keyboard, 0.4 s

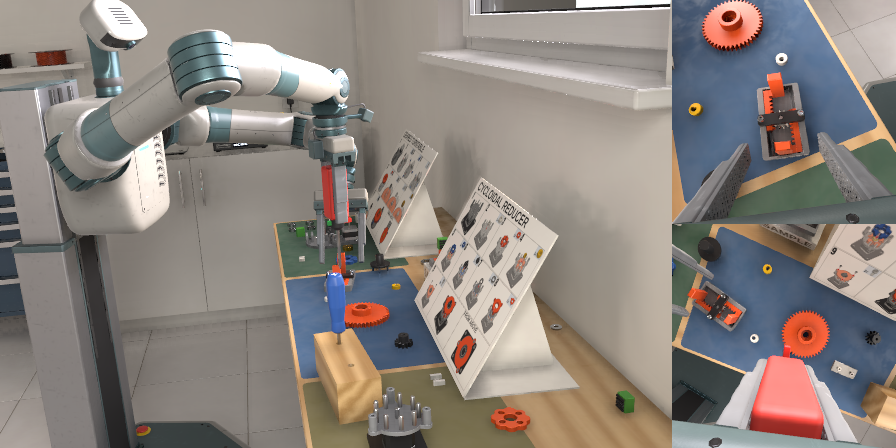R -24 391 1436, 0 100 0, 37 -1 -93, 42. L -23 560 1650, -5 88 -46, -99 0 12, 84. Base. Camera 606, -2 28 96, 100 6 0

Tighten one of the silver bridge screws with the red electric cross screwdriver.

R> a27 f18 w103 x22
